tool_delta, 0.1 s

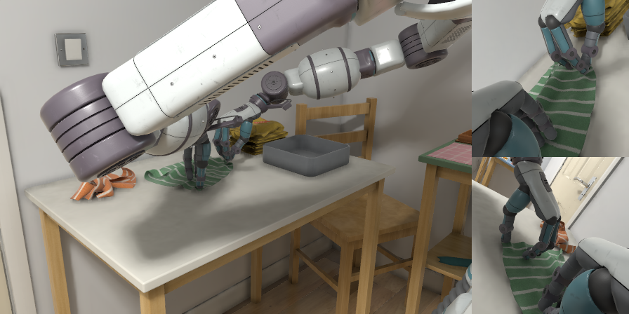R -21 390 1246, -20 98 -8, -91 -21 -35, 0, tips 20 52 150, 32 63 154, 6 62 153. L -105 411 1106, -2 100 4, 30 4 -95, 41, tips 21 -27 153, 30 -88 154, 6 -88 154. Camera 439, 0 30 95, 100 0 0

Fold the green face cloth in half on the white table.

R500500500500500500502t500493502i500505502m500503502 L499498508500500500499t500500500i500500500m500500500
